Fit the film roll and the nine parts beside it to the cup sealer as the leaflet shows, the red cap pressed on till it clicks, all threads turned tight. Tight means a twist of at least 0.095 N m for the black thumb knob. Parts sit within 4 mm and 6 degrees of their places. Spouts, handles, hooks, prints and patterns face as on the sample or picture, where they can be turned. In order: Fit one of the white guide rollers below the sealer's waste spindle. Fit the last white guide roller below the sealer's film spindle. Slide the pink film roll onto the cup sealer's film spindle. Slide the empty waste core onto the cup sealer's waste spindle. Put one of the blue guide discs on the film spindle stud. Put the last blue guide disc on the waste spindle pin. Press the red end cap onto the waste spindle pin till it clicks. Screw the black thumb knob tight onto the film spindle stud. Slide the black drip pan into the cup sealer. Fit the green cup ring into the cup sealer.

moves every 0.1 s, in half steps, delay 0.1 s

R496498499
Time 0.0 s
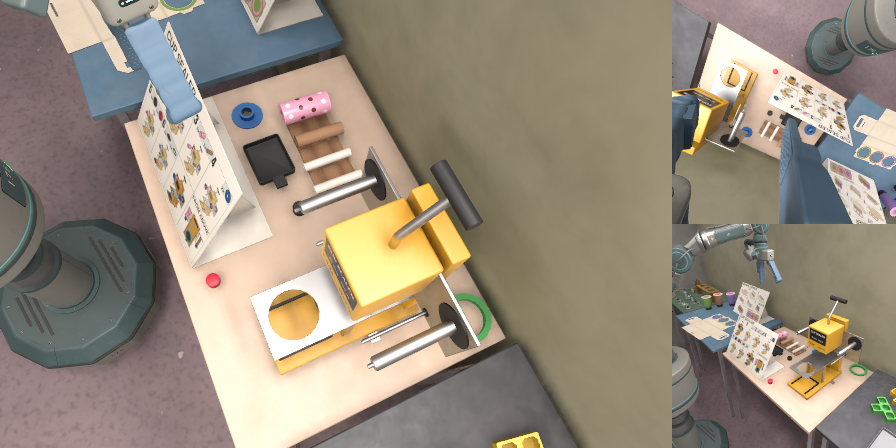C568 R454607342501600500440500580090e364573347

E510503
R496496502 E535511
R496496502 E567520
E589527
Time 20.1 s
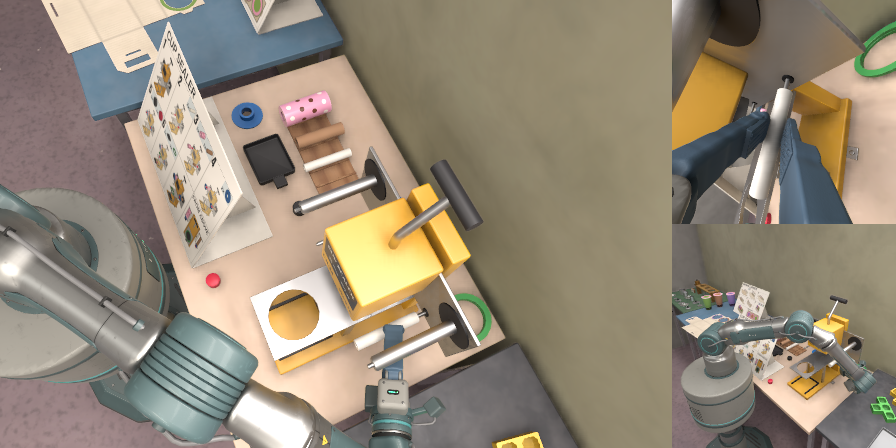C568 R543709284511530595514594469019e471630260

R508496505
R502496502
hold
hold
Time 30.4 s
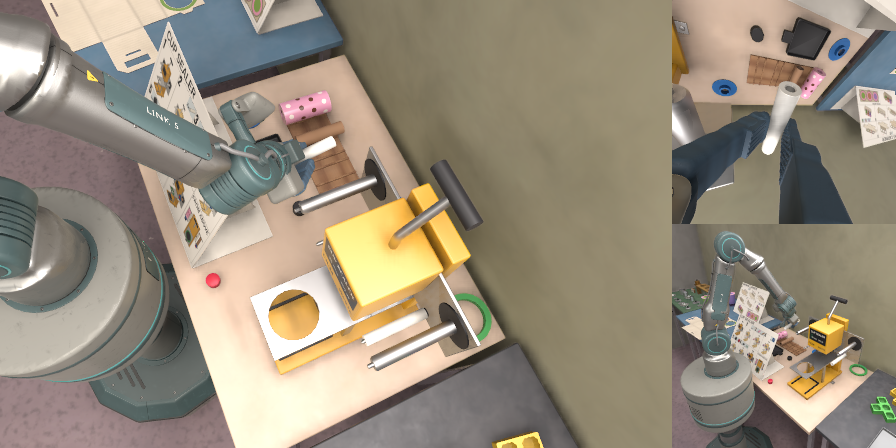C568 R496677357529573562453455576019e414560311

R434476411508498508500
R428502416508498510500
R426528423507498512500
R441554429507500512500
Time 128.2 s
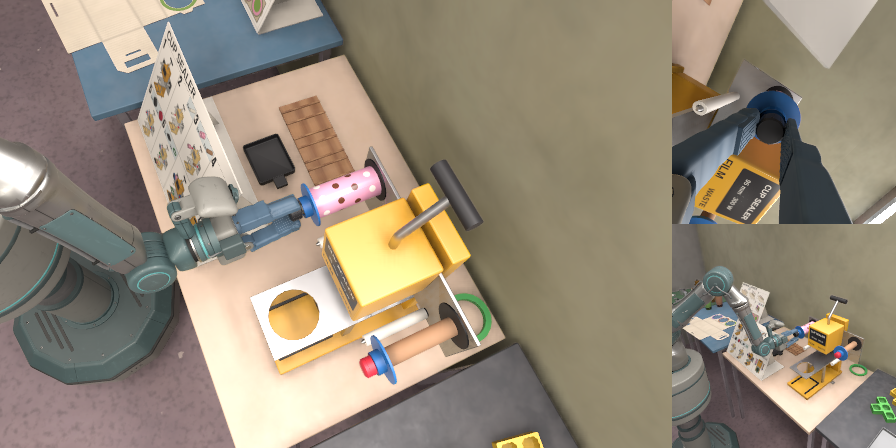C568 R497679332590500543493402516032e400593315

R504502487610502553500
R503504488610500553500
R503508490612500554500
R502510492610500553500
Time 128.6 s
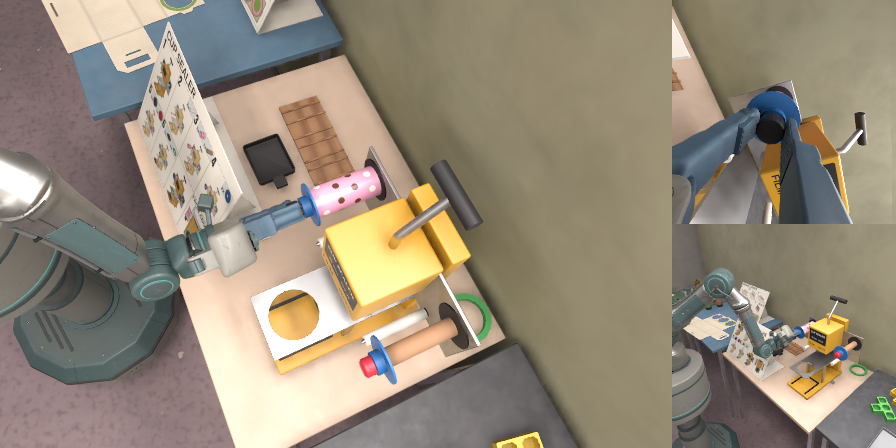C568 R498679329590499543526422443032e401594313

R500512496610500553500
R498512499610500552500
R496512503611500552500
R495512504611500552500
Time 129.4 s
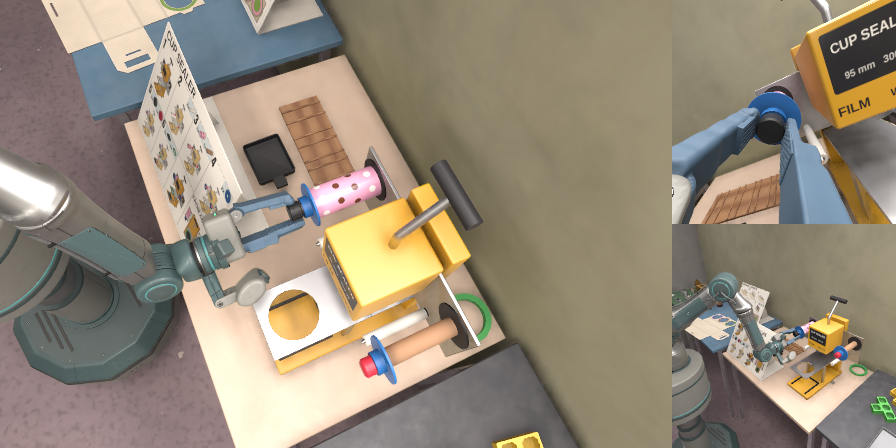C568 R499685329591499541529572437032e404599313

R491502516611498551500
R491498516603498548500
R492496512568498530500
R495496506527498512500
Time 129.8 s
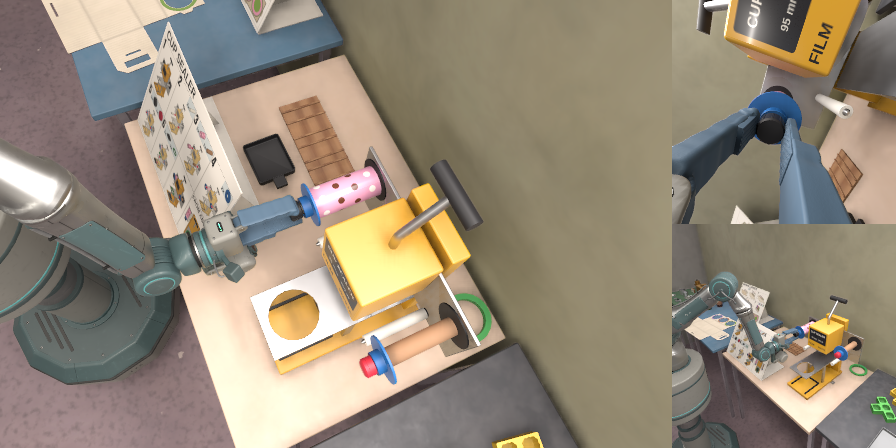C568 R497686331591500540498600504032e405598314

hold
hold
R497496503500500500512
hold
hold
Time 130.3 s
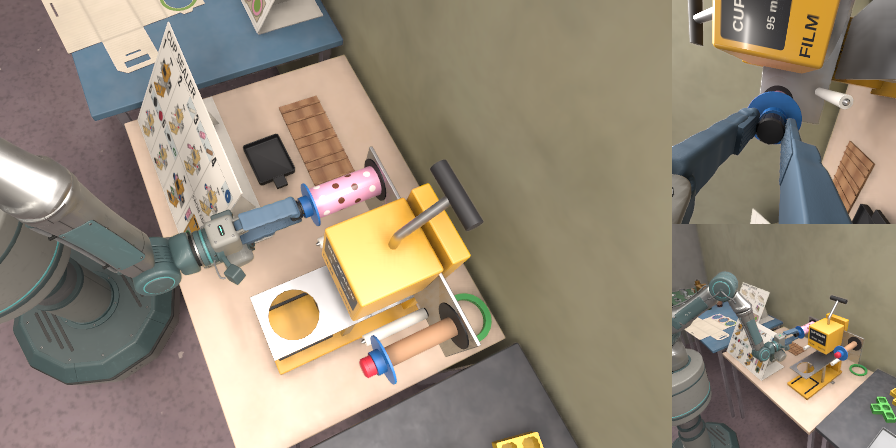C568 R497686331591500541495599509032e405598315

hold
R496494498
hold
R496496498
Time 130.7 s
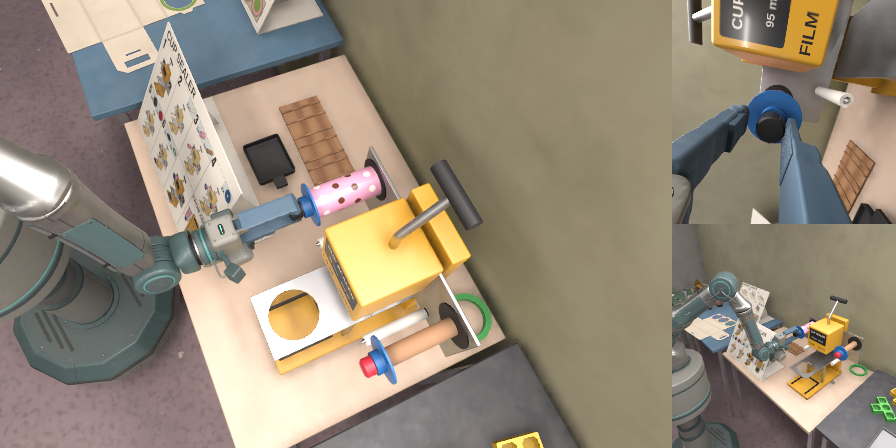C568 R497687332591501541495599509044e405598315

R496498498
R496500498494500495500
R501500494457500479500
R503498488416500462500
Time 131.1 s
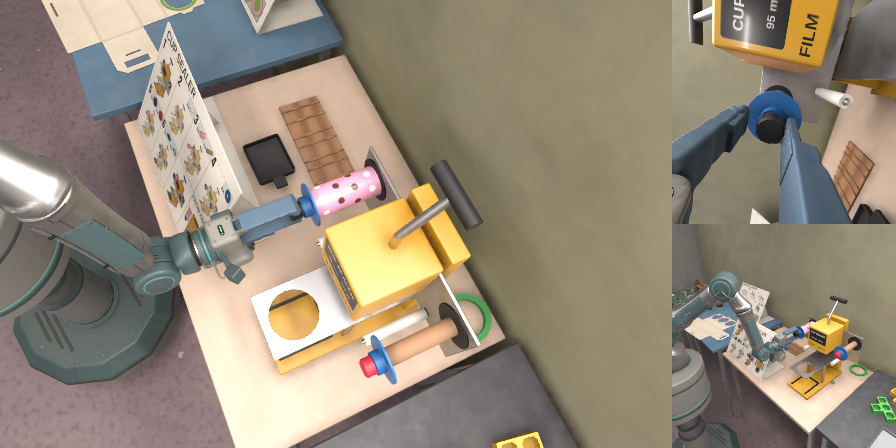C568 R497687331591500541496600508044e405599314

R505494485392500452500
R503490484390500448500
R504486486390500448500
R502482490390500448500
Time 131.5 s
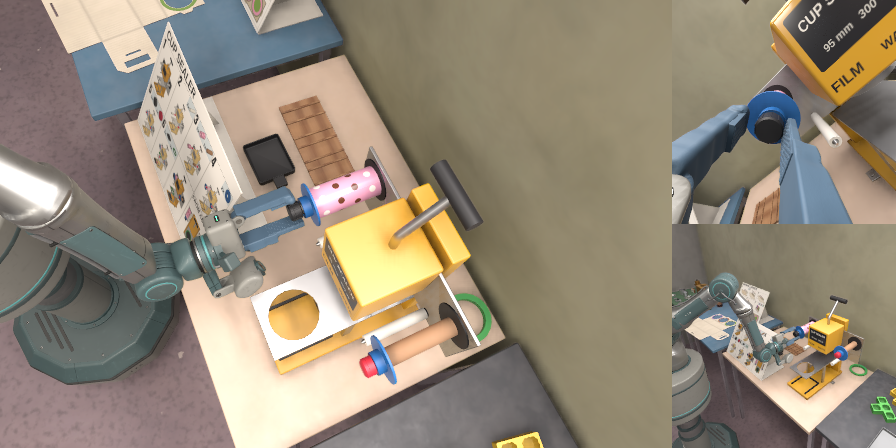C568 R498686329591500541524581447044e405599313

R501478494388500448500
R499478497387500448500
R498476499389500448500
R497476503388500450500
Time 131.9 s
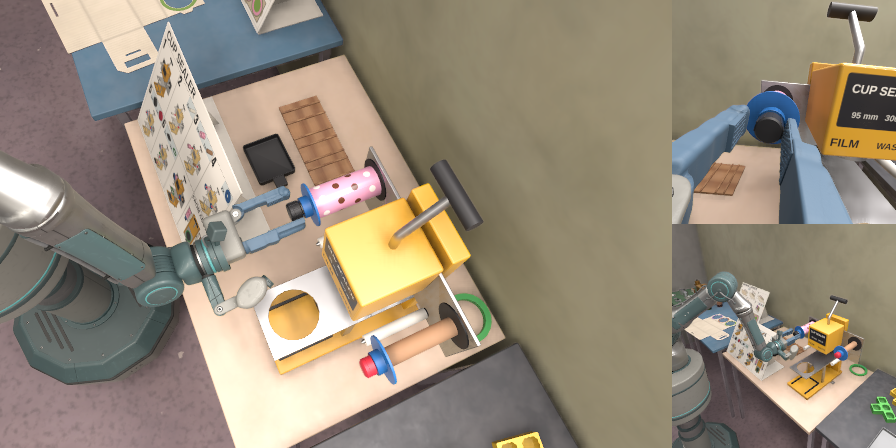C568 R499683327591499542542509410044e403597312

R493480508389500449500
R492482512390500448500
R491482514390500448500
R491486515390500448500
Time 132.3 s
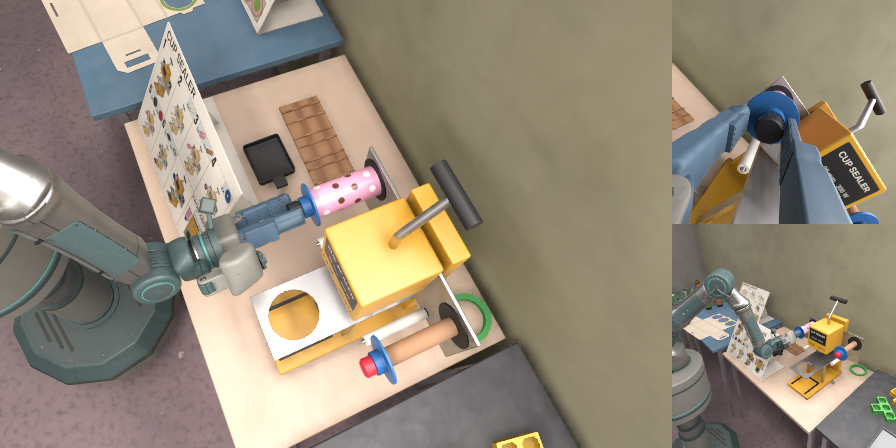C568 R499680328591500542534439428044e401594313

R490490517389500450500
R489496519390500448500
R490498517388500447500
R488504516388500447500
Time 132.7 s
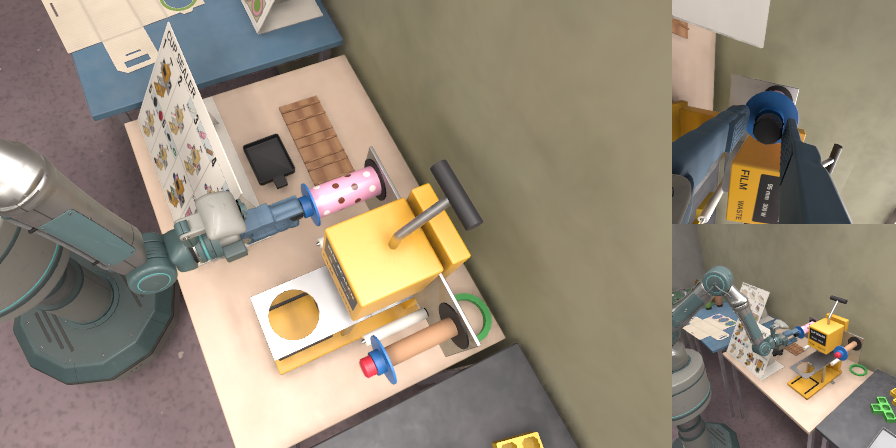C568 R497678331591500542499400503044e400592315

R489506515389500448500
R491510515389500448500
R493512510389500450500
R494512508394500453500
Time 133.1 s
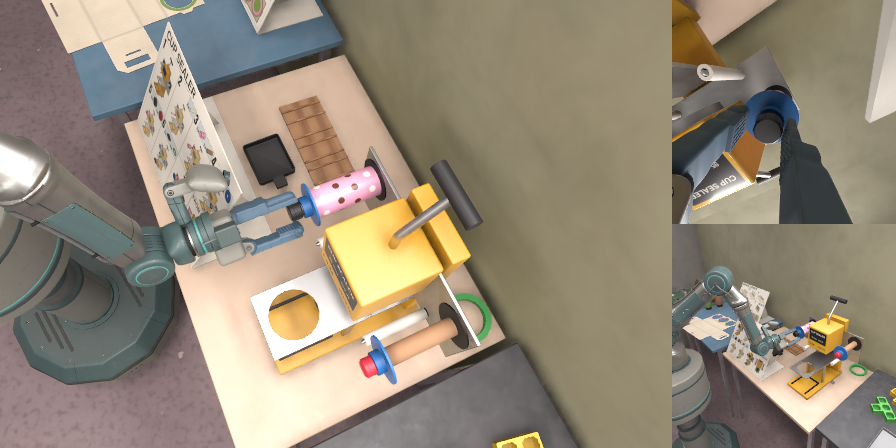C568 R496680335591500542468437570044e401593317

R496508500430498469500
R499504497471498486482
hold
hold
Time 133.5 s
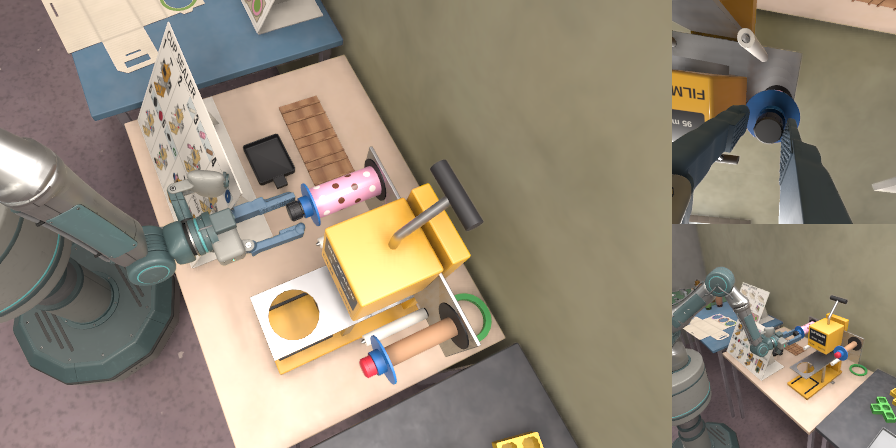C568 R496682335591501542459486590044e402594317

hold
hold
hold
hold
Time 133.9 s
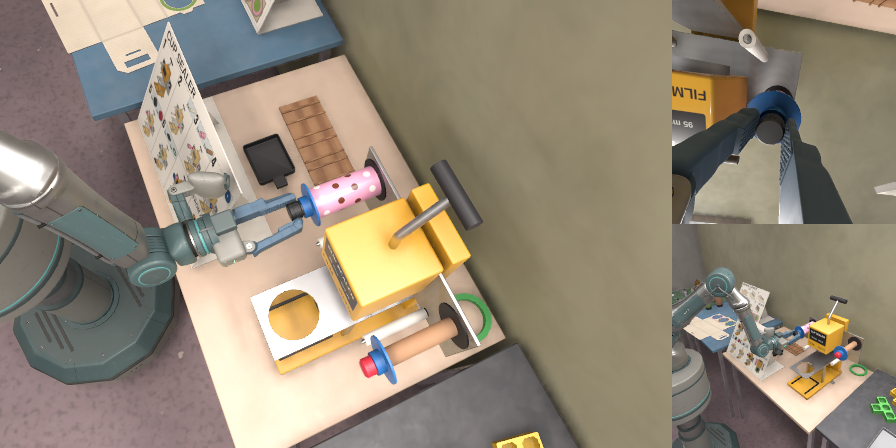C568 R496682335591501542458487590032e402594317

hold
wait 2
R496490498543502520500
R497484496585502540500
R499482493609500550500
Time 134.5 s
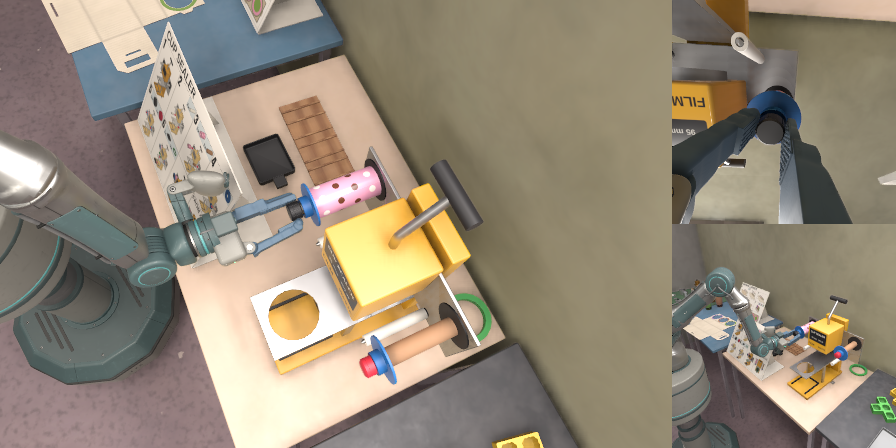C568 R496681335591501542460467586032e402594317

R501484489611502551500
R502488487612502552500
R502490486611502551500
R502494486611502551500
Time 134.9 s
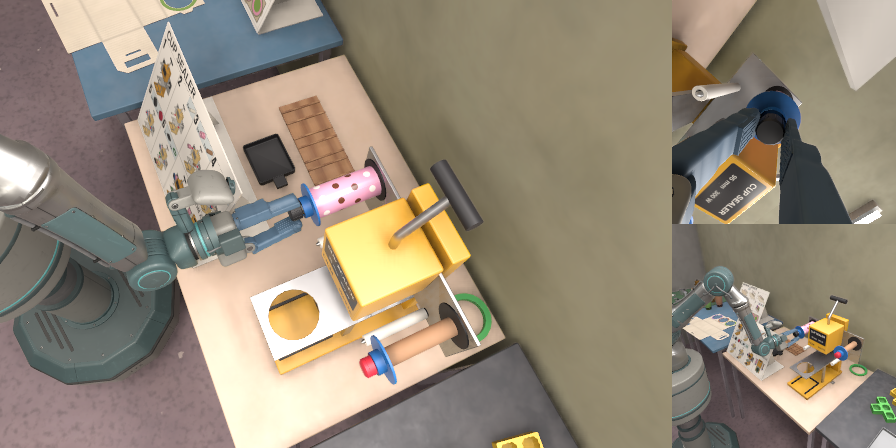C568 R497679333590500543484407534032e401593316

R502498486610500552500
R502502486610500552500
R502504487610500553500
R501508489610500553500
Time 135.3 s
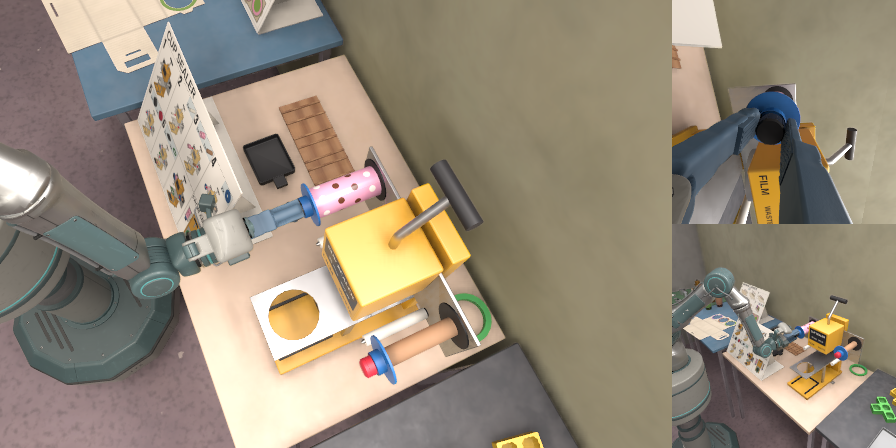C568 R498679330590499543518410460032e401594314

R500510491610500553500
R498512495610500554500
R499514497610500552500
R497514501610500552500
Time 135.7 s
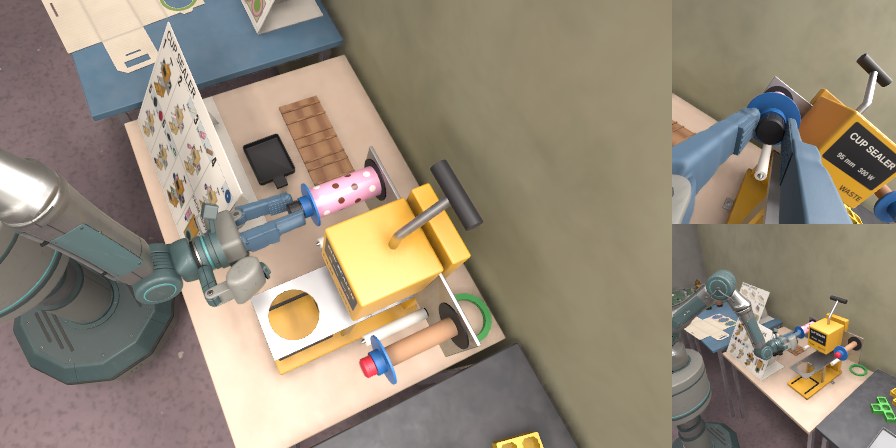C568 R499681328591499542540474412032e402596313

R495514504610498554500
R494512508618498533500
R492510510610498553500
R490508513611498552500
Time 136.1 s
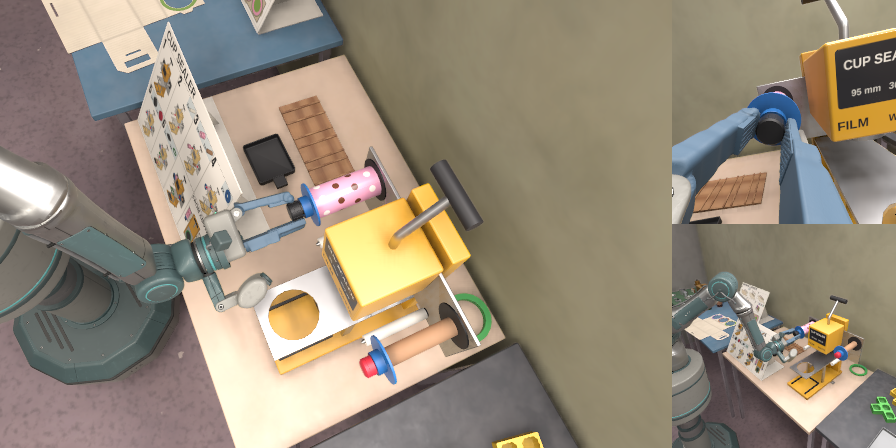C568 R499685328591499541534556424032e404598313

R489506515611498551500
R488502517611498551500
R488498517603498548500
R491496511568498530500
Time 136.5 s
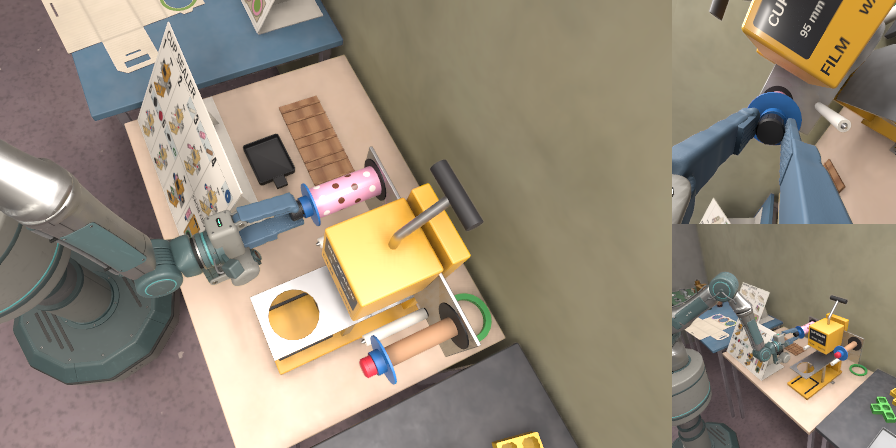C568 R498686331591500540505599488032e405599314

R493496506527498512500
hold
hold
R497496501500500500500
hold
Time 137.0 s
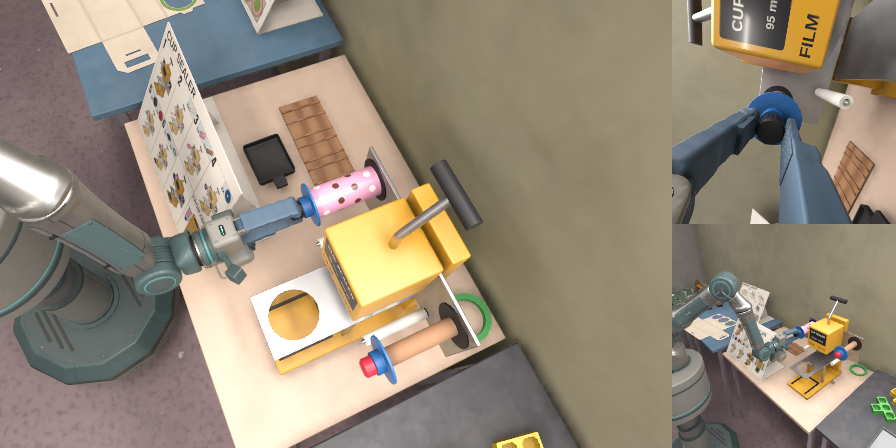C568 R498686331591501541495599509032e405598314

hold
hold
R497496501498500499512
hold
hold
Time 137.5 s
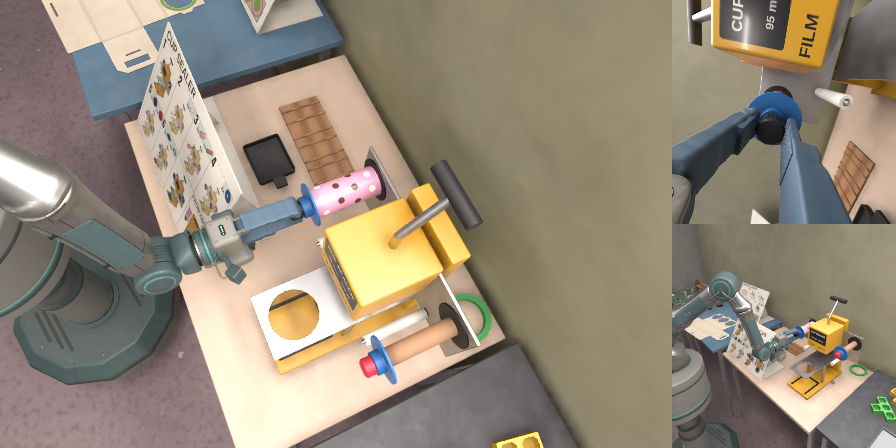C568 R498686331591501541495599509032e405598315

hold
hold
R496498500
R495500502497500497500
R497500497466500483500
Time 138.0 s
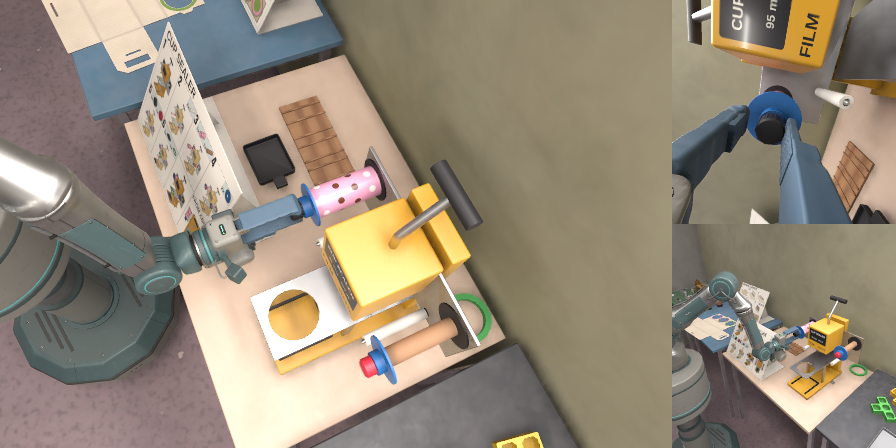C568 R498687332591501541495599509044e405598315

R502500490424498464500
R506494483397498452500
R504490482389500450500
R502484486389502449500
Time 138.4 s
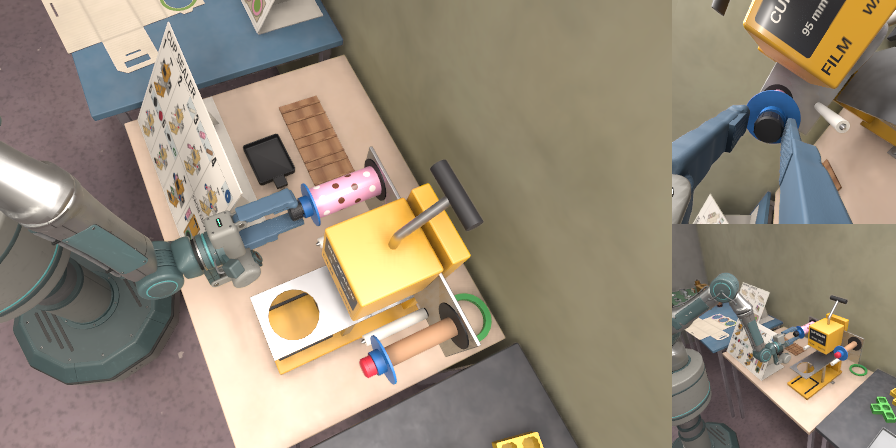C568 R498687330591500542515593467044e405600313

R502482490390500447500
R501480492390500448500
R501478494390500448500
R497476501387500448500
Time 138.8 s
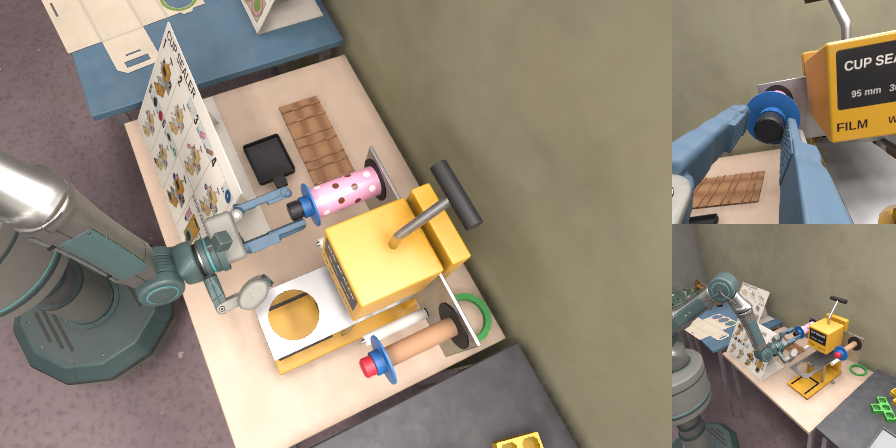C568 R499684327591499542539534415044e404598312

R496478505387500448500
R494478508390500448500
R493480510389500449500
R491482514390500448500
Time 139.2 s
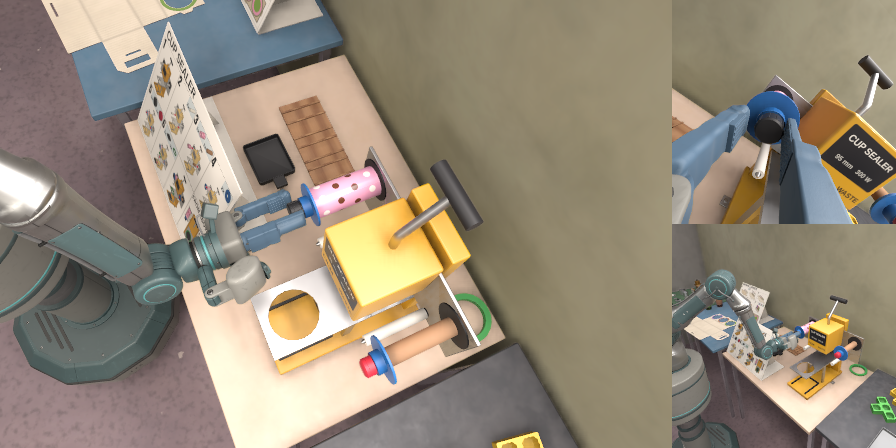C568 R499680328591500542537452420044e402595313

R491486515390500448500
R490492517390500448500
R490492517390500448500
R490498517389500448500
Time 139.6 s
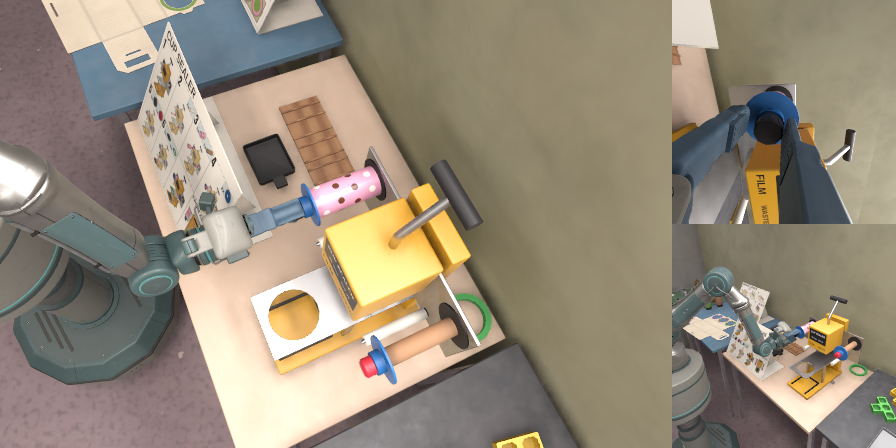C568 R498678331591500542509402480044e400593315

R490502517388500448500
R490506517387500450500
R489508515389500450500
R491510509390500448500
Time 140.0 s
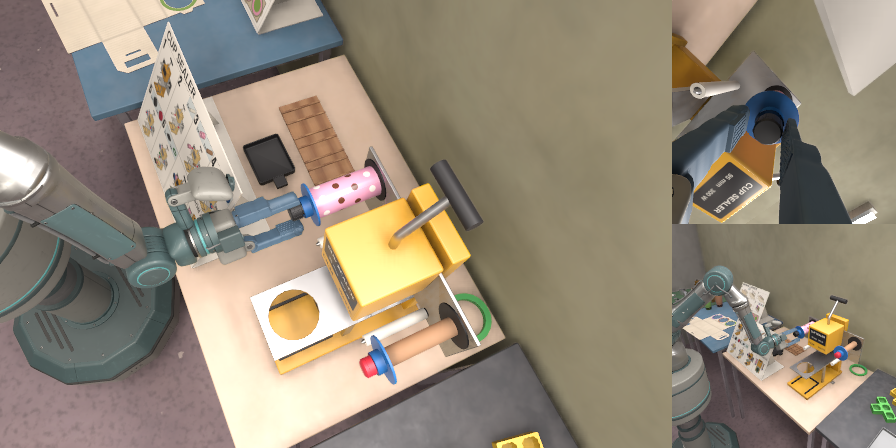C568 R497679334591500542479414546044e400592317

R495514506391498449500
R496512503423498466500
R498504499463500485483
R497498496
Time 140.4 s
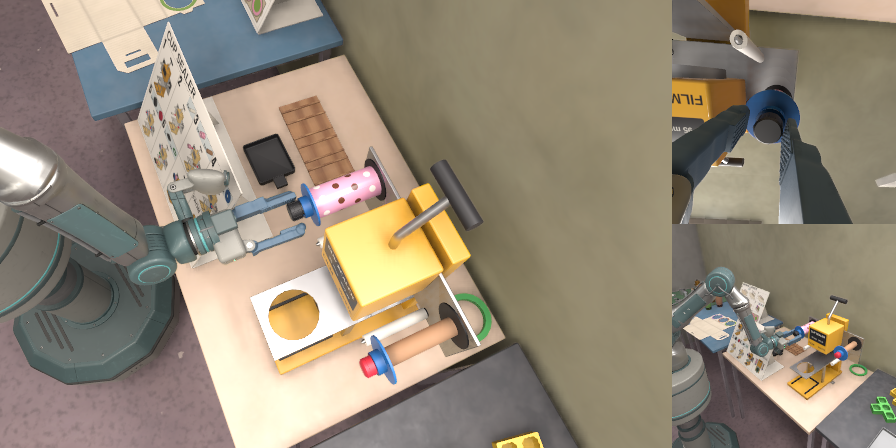C568 R496682335591501542459483589044e402594317

hold
hold
hold
hold
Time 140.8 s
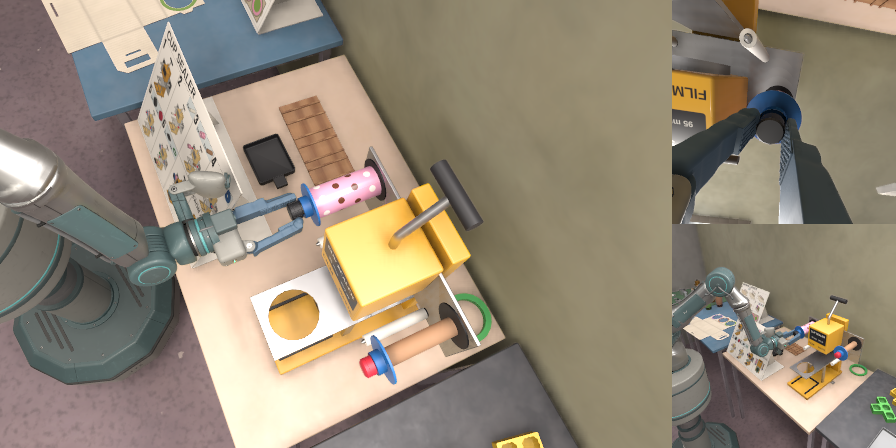C568 R496682335591501542459487590032e402594317

R497498501500500500494
hold
hold
R498492499544500520500
R499486497588500540500
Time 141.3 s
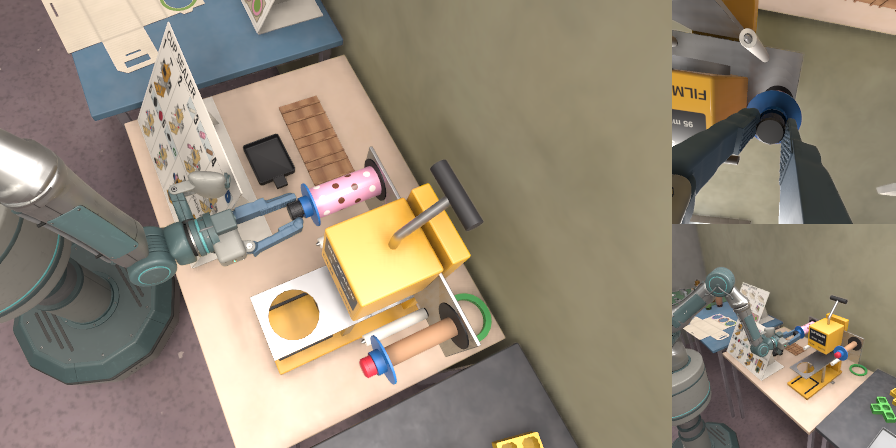C568 R496682335591501542459487590032e402594317

R501484494611500550500
R502486492611500550500
R503488490613500552500
R503492488613500552500
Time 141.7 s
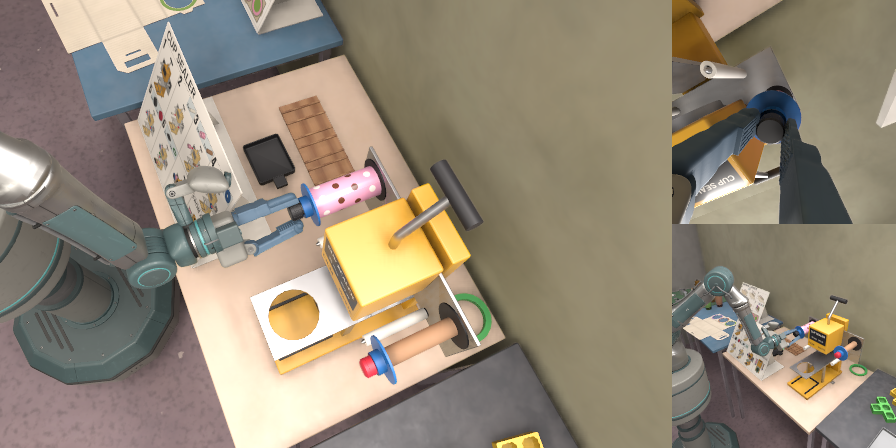C568 R497680334591501543472425560032e401593316

R503496488613500552500
R504498486612500553500
R503502488612500553500
R503504488612502553500
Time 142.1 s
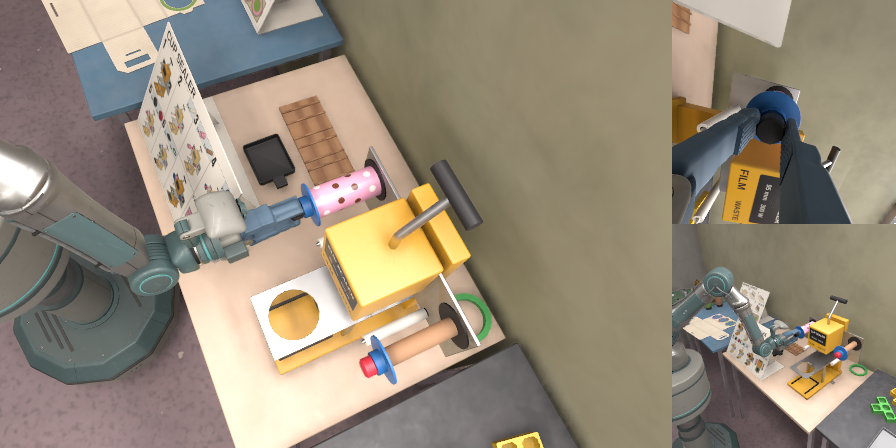C568 R498679331590500543506401488032e401593314

R503508490610502553500
R501510494610500553500
R500512496610500553500
R498512499611500551500
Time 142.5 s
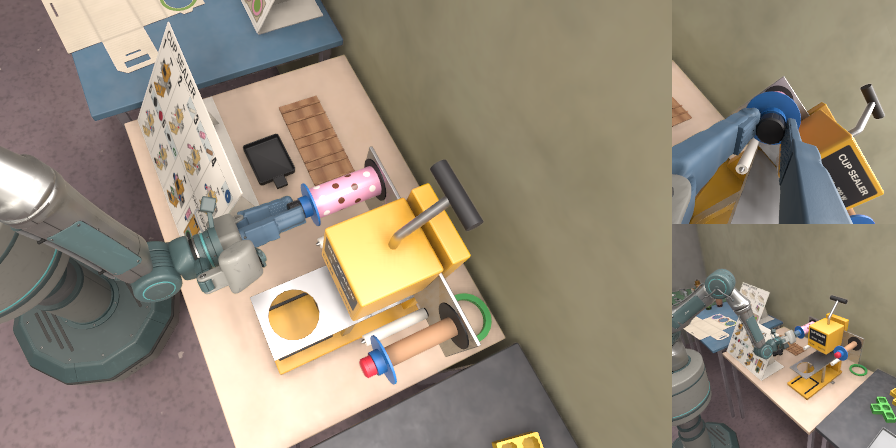C568 R499680328591499542535445424032e402595313

R496514503612500553500
R495514504612500554500
R494512509610500553500
R494510510611498552500
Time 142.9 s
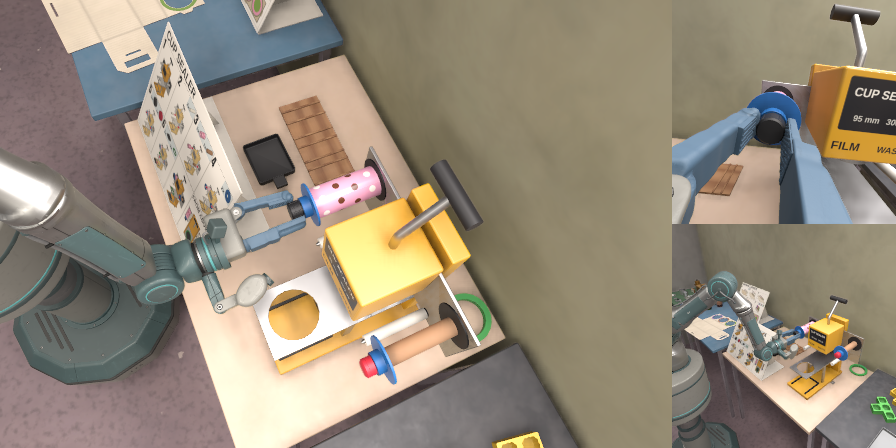C568 R499684328591499541540527412032e404598313

R492508514610498552500
R491506516611500551500
R491502516611498551500
R491498516603498548500
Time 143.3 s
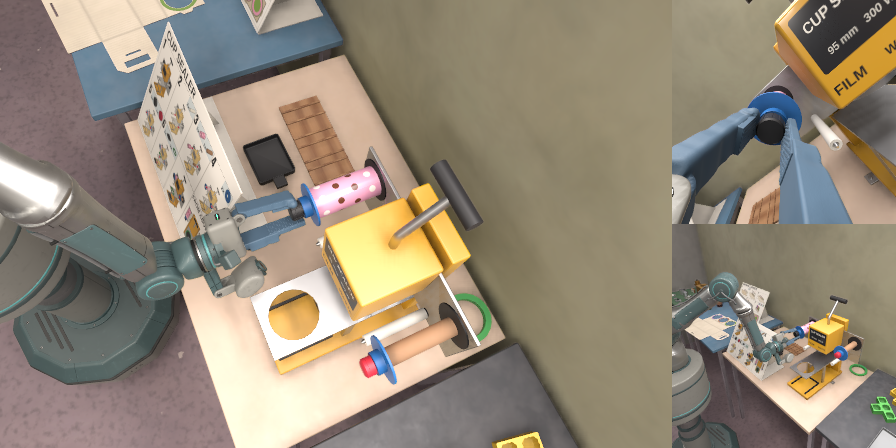C568 R499686330591500541518590461032e405599314

R492496512568498530500
R495496506527498512500
hold
R497496501500500500500
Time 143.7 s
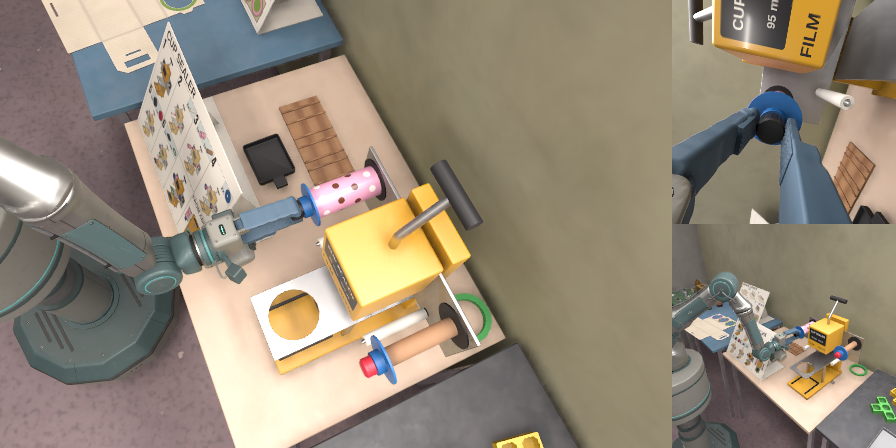C568 R498686332591500541496599509032e405598315

hold
hold
R497496501498500499512
hold
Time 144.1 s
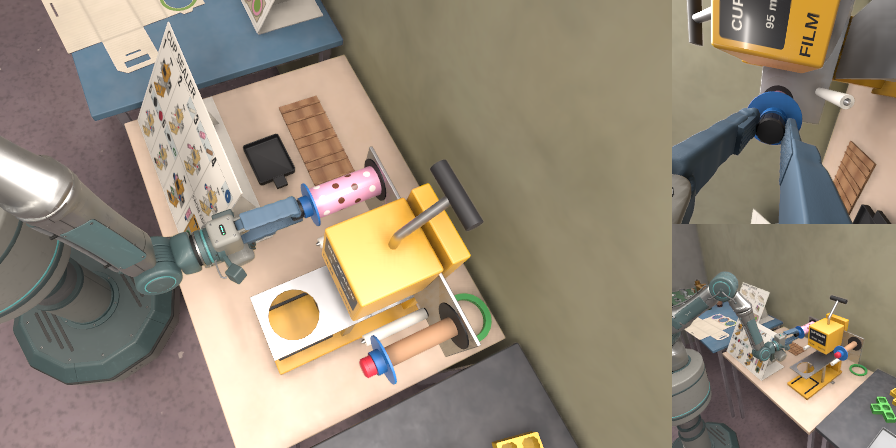C568 R498686332591500541495599510032e405598315

hold
hold
R496498500
R496500500
R497502497478500490500
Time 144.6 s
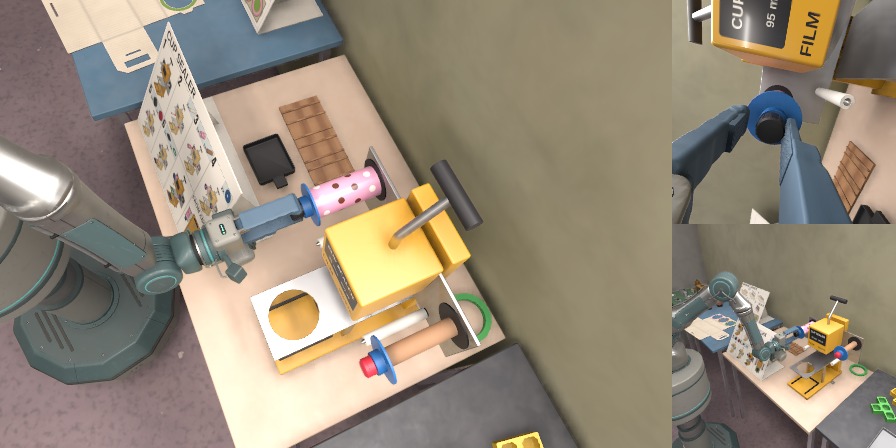C568 R498687332591500541496600509044e405598315

R502500490437500469500
R505496485404500455500
R505492485391500449500
R504486486391500451500
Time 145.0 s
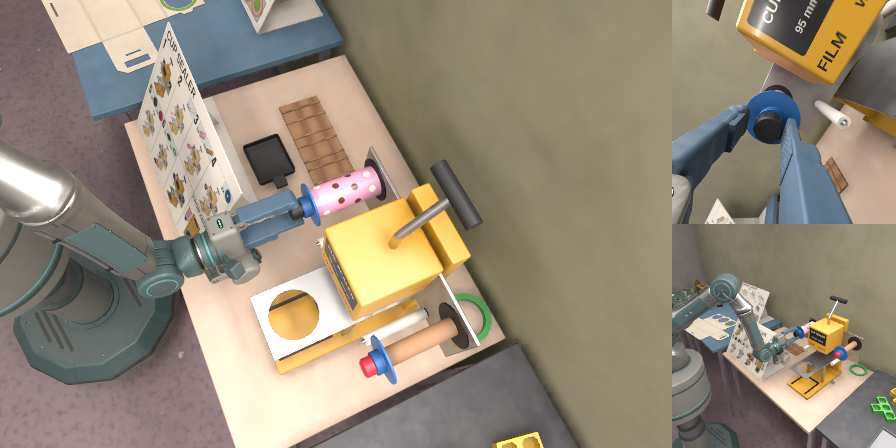C568 R498687330591500541512595473044e405600313

R503482488391500451500
R502480490391500449500
R499480493390500448500
R499478497389500448500
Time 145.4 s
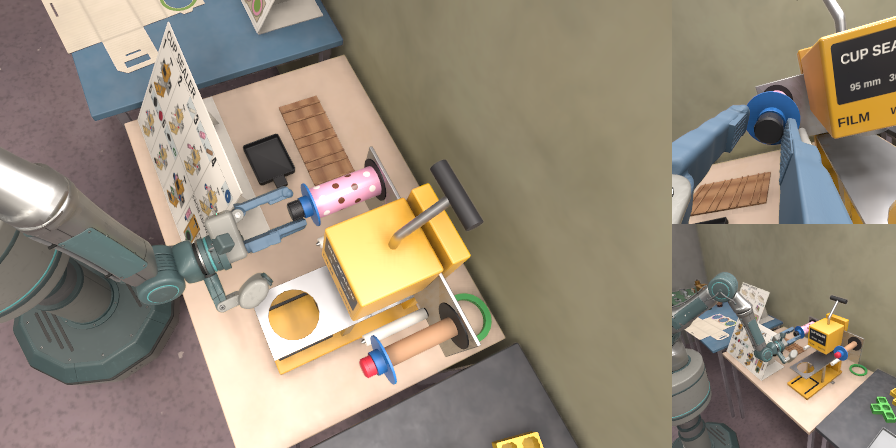C568 R500684328591500542538542418044e404598312

R497476503391500450500
R494476506392500449500
R493480510391500450500
R492482512389500449500
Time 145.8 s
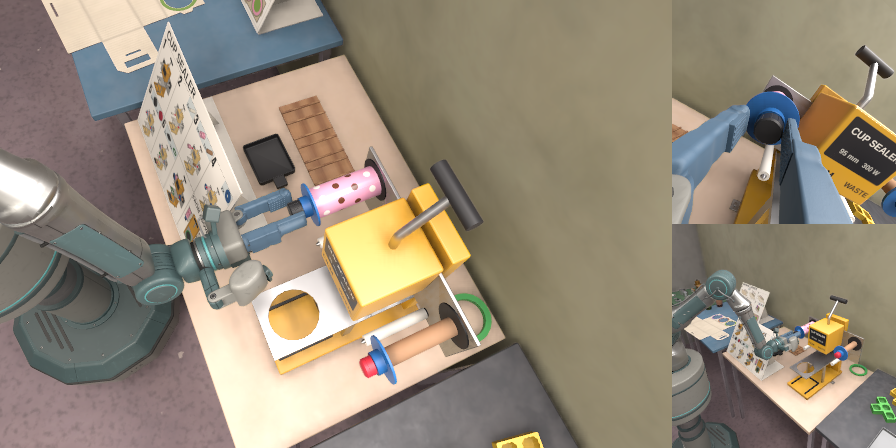C568 R500681328591500542538461416044e402596313

R491484514390500448500
R491488515391500449500
R490492517391500449500
R489496519391498449500
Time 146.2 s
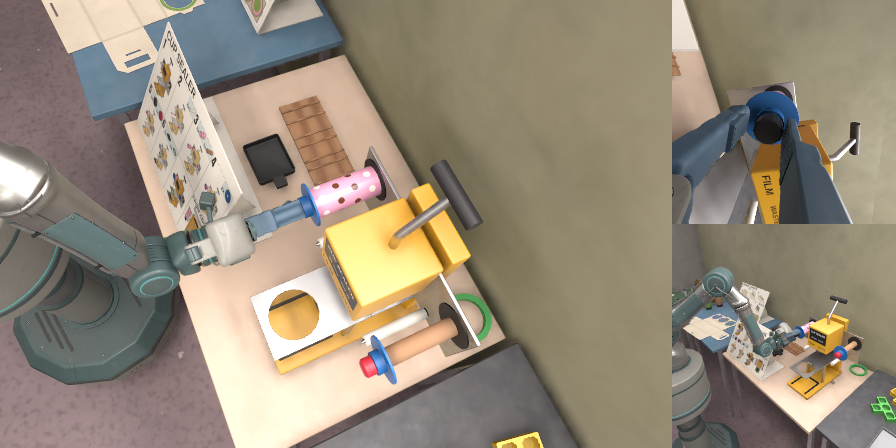C568 R499678330591500542517409462044e400593315

R488500516389498449500
R490504517389500448500
R491506515391500449500
R492508512415500460500
